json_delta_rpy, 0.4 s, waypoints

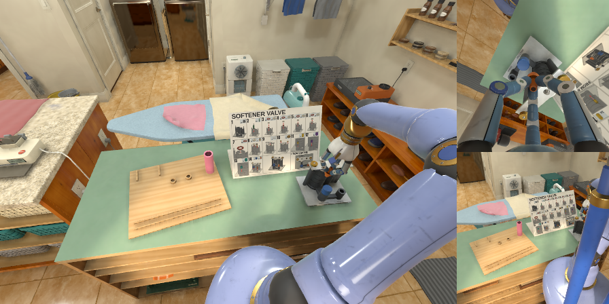R 426 -296 182, 0 2 -100, 99 11 0, 7, tips 0 -11 146, 11 7 146, -9 5 146. Base. Camera 20 140 750, 69 -9 -72, -13 -99 0

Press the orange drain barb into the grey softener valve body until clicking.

{"arm": {"position": {"x": -20.2, "y": -71.0, "z": -40.4}, "rotation": {"roll": -0.4, "pitch": 0.0, "yaw": -0.1}, "grip": 0.00, "thumb": {"thumb_x": 0.0, "thumb_y": 8.3, "thumb_z": -3.7}, "index": {"index_x": -10.2, "index_y": -7.7, "index_z": -6.0}, "middle": {"middle_x": 9.4, "middle_y": -4.8, "middle_z": -5.5}}}
